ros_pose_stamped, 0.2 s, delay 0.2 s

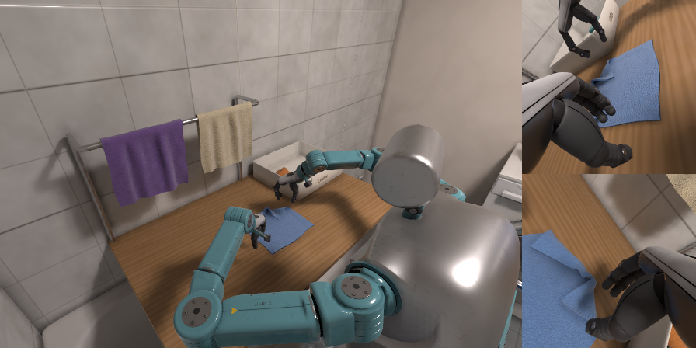R 603 -95 107, 3 1 -100, 93 37 3, 46, tips 15 16 125, 21 77 126, 4 77 126. L 515 139 91, 4 -7 -100, -51 86 -8, 46, tips 15 -16 124, 21 -77 125, 4 -77 125. Base. Camera 4 574 762, 64 -57 -51, -67 -74 -1
right_pose: {position: {x: 0.6028, y: -0.0945, z: 0.1074}, orientation: {x: 0.563, y: 0.826, z: 0.010, w: 0.008}}
right_gripper: {position: 0.0458}
right_thumb: {thumb_x: 0.0149, thumb_y: 0.0162, thumb_z: 0.1246}
right_index: {index_x: 0.0213, index_y: 0.0771, index_z: 0.1258}
right_middle: {middle_x: 0.0037, middle_y: 0.0768, middle_z: 0.1257}
left_pose: {position: {x: 0.5152, y: 0.1391, z: 0.0913}, orientation: {x: -0.264, y: 0.964, z: -0.040, w: 0.010}}
left_gripper: {position: 0.0460}
left_thumb: {thumb_x: 0.0150, thumb_y: -0.0161, thumb_z: 0.1245}
left_index: {index_x: 0.0210, index_y: -0.0771, index_z: 0.1252}
left_middle: {middle_x: 0.0037, middle_y: -0.0771, middle_z: 0.1254}
base: {forward: 0.0000, left: 0.0000, turn_left: 0.000}

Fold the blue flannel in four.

right_pose: {position: {x: 0.5376, y: -0.1186, z: 0.0850}, orientation: {x: 0.485, y: 0.874, z: 0.013, w: 0.006}}
right_thumb: {thumb_x: 0.0151, thumb_y: 0.0161, thumb_z: 0.1248}
right_index: {index_x: 0.0213, index_y: 0.0778, index_z: 0.1256}
right_middle: {middle_x: 0.0037, middle_y: 0.0767, middle_z: 0.1257}
left_pose: {position: {x: 0.5068, y: 0.0942, z: 0.0712}, orientation: {x: -0.357, y: 0.934, z: -0.023, w: 0.008}}
left_gripper: {position: 0.0459}
left_thumb: {thumb_x: 0.0152, thumb_y: -0.0159, thumb_z: 0.1245}
left_index: {index_x: 0.0210, index_y: -0.0772, index_z: 0.1251}
left_middle: {middle_x: 0.0037, middle_y: -0.0772, middle_z: 0.1253}
base: {forward: 0.0000, left: -0.0002, turn_left: 0.000}
